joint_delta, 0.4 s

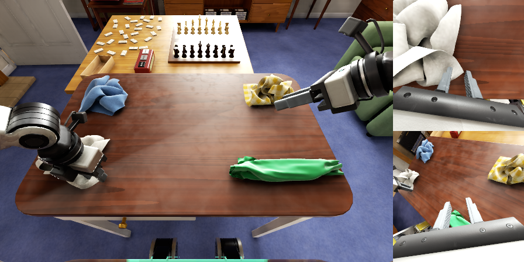R joints 74 81 -76 129 97 -49 6, 394 -195 979, 35 57 -74, 66 -71 -24, 34. L joints 93 70 -124 132 69 -67 55, 289 261 818, -1 0 -100, -20 -98 1, 29. Torso joints 397. Base. Head 0 54. Camera 113 0 1260, 58 0 -81, 0 -100 0

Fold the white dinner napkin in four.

R500499500500500500500500 L489495497493488509504497 B500500500
